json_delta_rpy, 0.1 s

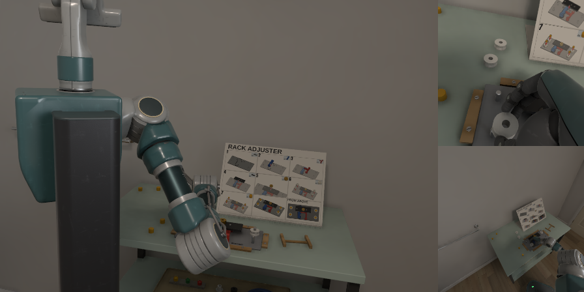R 254 -396 929, 36 26 -90, 60 -80 1, 29, tips 15 22 124, 23 66 125, 6 65 125, -10 42 60, -22 40 55. Base. Camera -828 109 1478, 85 -47 -23, -47 -88 7

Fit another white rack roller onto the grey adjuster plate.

{"arm": {"position": {"x": 4.7, "y": 2.9, "z": -7.0}, "rotation": {"roll": -1.0, "pitch": 0.2, "yaw": 0.0}, "grip": 0.14}}
